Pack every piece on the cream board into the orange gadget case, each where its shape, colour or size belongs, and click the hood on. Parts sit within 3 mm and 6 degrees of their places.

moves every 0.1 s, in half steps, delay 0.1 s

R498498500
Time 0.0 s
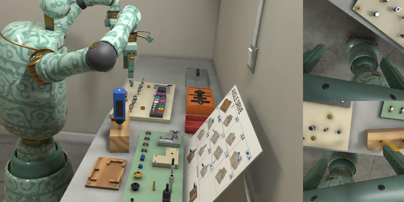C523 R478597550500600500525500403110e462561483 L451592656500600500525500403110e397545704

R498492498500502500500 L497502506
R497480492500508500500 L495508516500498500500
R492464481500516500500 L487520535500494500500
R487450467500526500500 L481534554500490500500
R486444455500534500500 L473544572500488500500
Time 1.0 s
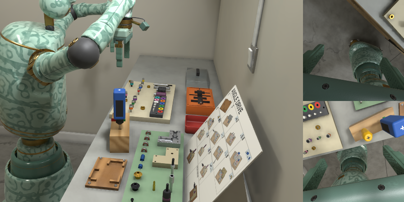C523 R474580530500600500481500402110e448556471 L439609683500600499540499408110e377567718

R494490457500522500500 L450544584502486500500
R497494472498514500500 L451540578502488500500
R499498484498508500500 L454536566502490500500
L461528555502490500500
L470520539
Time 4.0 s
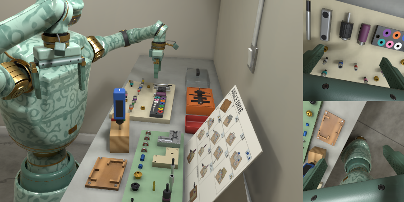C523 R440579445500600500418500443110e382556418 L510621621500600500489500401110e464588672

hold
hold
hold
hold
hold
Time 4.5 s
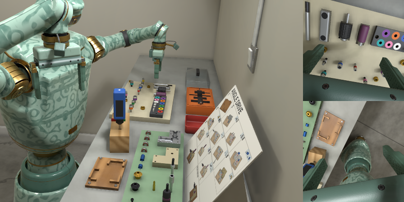C523 R440579446500600500418500442110e382556418 L510621621500600500489500401110e464588672

hold
hold
L500504502500500500460
L502508504500500500460
L502510504500500500460
L503512506500500500472
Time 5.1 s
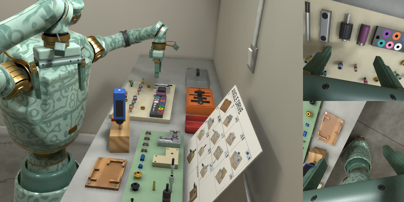C523 R440579446500600500418500442110e382556418 L510623622500600500489500401067e463589673

L503512506
L503512506
L503512506
L503512506
L505516507
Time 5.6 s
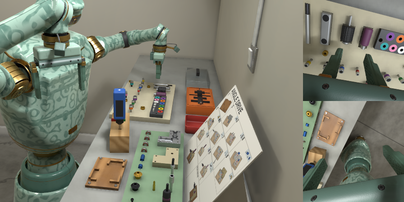C523 R440579446500600500418500442110e382556418 L511626623500600500489500401042e462590673

L509522511
L514534517500498500500
L516544520
L511540515
L505526509
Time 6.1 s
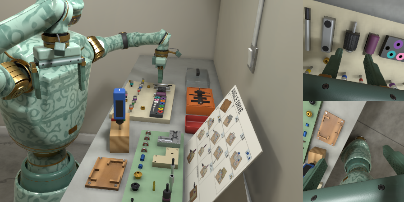C523 R440579446500600500418500442110e382556418 L514634627499600500490500401042e460592674

L502512504
L500506500
L500502500
hold
hold
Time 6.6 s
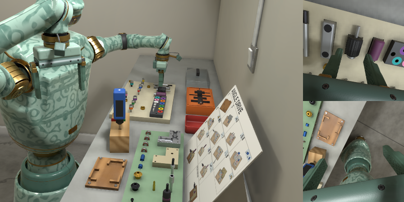C523 R440579446500600500418500442110e382556418 L515637628500600500489500401042e460593674

hold
L500510500
L502522500502500500500
L502534502
L502540500
L500534500
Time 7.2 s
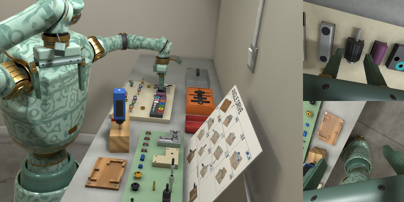C523 R440579446500600500418500442110e382556418 L515644628499600501489501401042e460593674

L498522500
L498512500
hold
hold
L500500500500500500460
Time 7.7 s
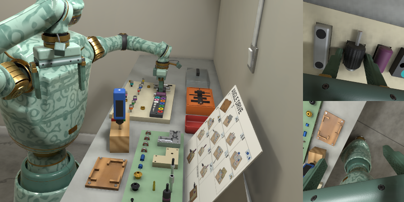C523 R440579446500600500418500442110e382556418 L515647628500600501489501401042e460593674

L500500500500500500460
L500500500500500500467
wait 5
L498486500
L498468500
L502442500
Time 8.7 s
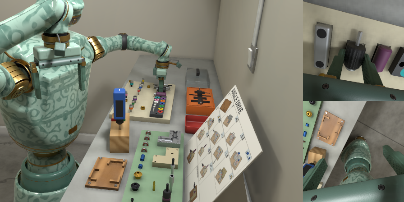C523 R440579446500600500418500442110e382556418 L515644628500600501490501401032e460593674

L510424499
L535430493
L563448488
L588474484
L600490481
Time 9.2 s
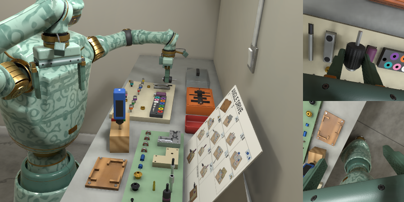C523 R440579446500600500418500442110e382556418 L527631626499600501489501401032e470583669

L608500480498498498500
L612502480
L610504482
L602504481
L586512484
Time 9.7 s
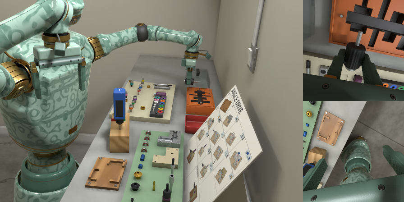C523 R440579446500600500418500442110e382556418 L555632621498600500490500400032e490575651

L565520488498500496500
L541526496
L518524500
L504518500
L500508500
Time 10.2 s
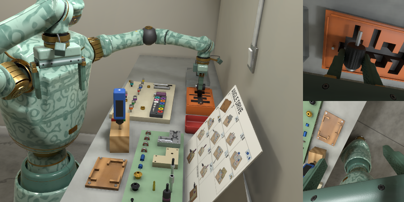C523 R440579446500600500418500442110e382556418 L564638620500600500490500400032e496577643

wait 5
L498496502
hold
hold
L498498500
hold
hold
L500502502
L500504502502498500500
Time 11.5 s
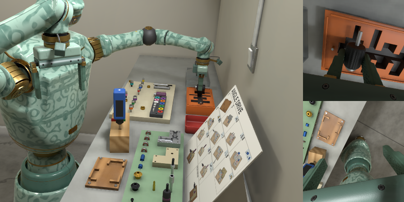C523 R440579446500600500418500442110e382556418 L564638620500600500490500400032e496577643

L500506502
L500506502
L500508502e500496498
L500508502
L500508500
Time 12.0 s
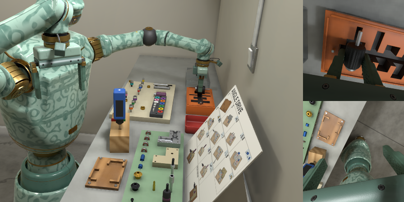C523 R440579446500600500418500442110e382556418 L564641620500600501491501400032e496577643

L498514500
L498524500
L500532500
L500530500
L500520500
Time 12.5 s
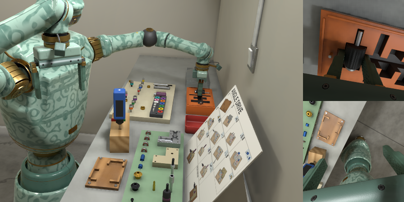C523 R440579446500600500418500442110e382556418 L564646620500600501491501400032e497579643

L498510502
hold
hold
hold
L500498500502500500510
L500500500502500500504
